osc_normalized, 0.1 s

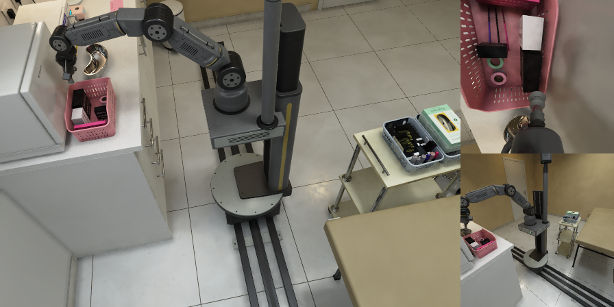R 681 -80 1100, 25 -3 -97, 92 31 23, 40. Base. Camera 216 1086 1999, -7 -60 -80, -98 19 -5

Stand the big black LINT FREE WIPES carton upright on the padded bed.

[0.007, -0.010, -0.062, 0.007, 0.038, 0.000, -1.00, 0.000, 0.000, 0.000]
